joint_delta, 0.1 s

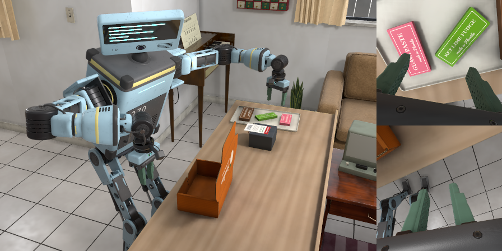R joints 145 66 -121 117 102 -84 43, 426 -343 171, 0 0 -100, 6 -100 0, 29. L joints 107 79 -85 74 89 -89 -106, 448 629 113, 0 0 -100, -98 20 0, 80. Torso joints 444. Base. Camera 1191 -1085 935, -54 70 -47, 79 61 -2

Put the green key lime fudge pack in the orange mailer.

L477522499525504523383497 B500500500
